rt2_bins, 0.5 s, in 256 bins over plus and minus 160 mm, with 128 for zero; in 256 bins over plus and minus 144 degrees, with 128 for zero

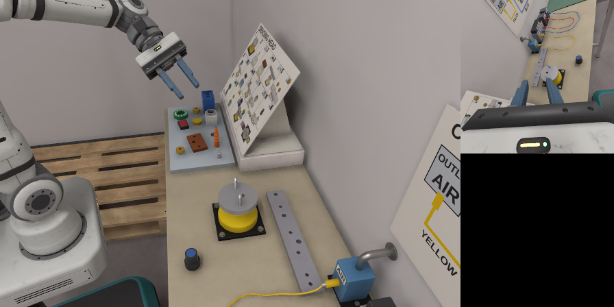R 458 -21 317, 33 -73 -59, -92 -9 -39, 35. Camera 267 -688 673, 32 71 -63, 91 -42 -2

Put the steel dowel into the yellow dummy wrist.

0 152 158 51 158 127 110 191
